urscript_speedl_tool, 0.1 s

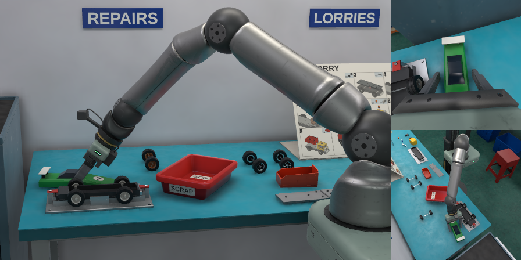R -295 541 1498, -59 81 1, 2 0 100, 78. Base. Camera 562, 0 26 96, 100 -2 0

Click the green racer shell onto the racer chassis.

speedl(in_tool([0.000, 0.000, 0.000, 0.00, 0.00, 0.00]), a=5)
rq_move(167)
set_base([0.000, 0.000, 0.00])
